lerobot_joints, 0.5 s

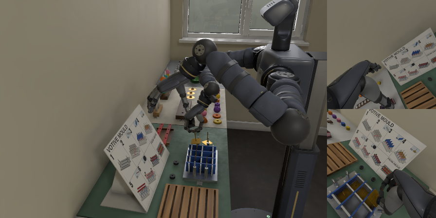R joints 80 20 -102 123 40 -74 100, 386 55 152, -14 16 -98, 96 28 -9, 0, tips 18 37 106, 19 52 108, 7 44 65, -10 42 57, -22 42 52. L joints 92 85 -59 116 86 -87 30, 450 399 427, 0 0 -100, -100 0 0, 96, tips 15 12 123, 21 -106 124, 4 -106 125, -13 -107 122, -28 -104 102. Torso joints 754. Base. Camera 319 1250 813, 16 -90 -41, -98 -17 -1
{"right_j1.pos": 79.6, "right_j2.pos": 20.2, "right_j3.pos": -101.8, "right_j4.pos": 123.4, "right_j5.pos": 40.4, "right_j6.pos": -74.4, "right_j7.pos": 99.9, "right_grip.pos": 0, "right_thumb_x.pos": 17.7, "right_thumb_y.pos": 37.3, "right_thumb_z.pos": 105.8, "right_index_x.pos": 19.1, "right_index_y.pos": 52.0, "right_index_z.pos": 107.8, "right_middle_x.pos": 6.7, "right_middle_y.pos": 44.4, "right_middle_z.pos": 65.0, "right_ring_x.pos": -9.7, "right_ring_y.pos": 42.1, "right_ring_z.pos": 57.4, "right_little_x.pos": -21.9, "right_little_y.pos": 41.6, "right_little_z.pos": 52.0, "left_j1.pos": 91.9, "left_j2.pos": 85.3, "left_j3.pos": -59.1, "left_j4.pos": 116.0, "left_j5.pos": 85.8, "left_j6.pos": -87.5, "left_j7.pos": 30.1, "left_grip.pos": 100, "left_thumb_x.pos": 15.1, "left_thumb_y.pos": 12.0, "left_thumb_z.pos": 123.1, "left_index_x.pos": 21.1, "left_index_y.pos": -105.7, "left_index_z.pos": 124.2, "left_middle_x.pos": 4.0, "left_middle_y.pos": -106.2, "left_middle_z.pos": 125.3, "left_ring_x.pos": -12.5, "left_ring_y.pos": -106.9, "left_ring_z.pos": 121.5, "left_little_x.pos": -28.1, "left_little_y.pos": -104.4, "left_little_z.pos": 102.2, "t1.pos": 754.4, "forward.pos": 0.0, "left.pos": 0.0, "turn_left.pos": 0.0}

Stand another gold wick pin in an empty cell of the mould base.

{"right_j1.pos": 76.9, "right_j2.pos": 11.7, "right_j3.pos": -103.4, "right_j4.pos": 123.0, "right_j5.pos": 39.4, "right_j6.pos": -73.2, "right_j7.pos": 96.7, "right_grip.pos": 0, "right_thumb_x.pos": 18.4, "right_thumb_y.pos": 41.2, "right_thumb_z.pos": 103.9, "right_index_x.pos": 19.7, "right_index_y.pos": 48.3, "right_index_z.pos": 105.7, "right_middle_x.pos": 6.7, "right_middle_y.pos": 44.5, "right_middle_z.pos": 64.9, "right_ring_x.pos": -9.8, "right_ring_y.pos": 42.2, "right_ring_z.pos": 57.3, "right_little_x.pos": -21.4, "right_little_y.pos": 40.8, "right_little_z.pos": 52.6, "left_j1.pos": 91.9, "left_j2.pos": 85.2, "left_j3.pos": -59.1, "left_j4.pos": 116.1, "left_j5.pos": 85.7, "left_j6.pos": -87.5, "left_j7.pos": 30.2, "left_grip.pos": 100, "left_thumb_x.pos": 15.1, "left_thumb_y.pos": 12.0, "left_thumb_z.pos": 123.1, "left_index_x.pos": 21.1, "left_index_y.pos": -105.7, "left_index_z.pos": 124.2, "left_middle_x.pos": 4.0, "left_middle_y.pos": -106.2, "left_middle_z.pos": 125.3, "left_ring_x.pos": -12.5, "left_ring_y.pos": -106.9, "left_ring_z.pos": 121.5, "left_little_x.pos": -28.1, "left_little_y.pos": -104.4, "left_little_z.pos": 102.2, "t1.pos": 754.5, "forward.pos": 0.0, "left.pos": 0.0, "turn_left.pos": 0.0}
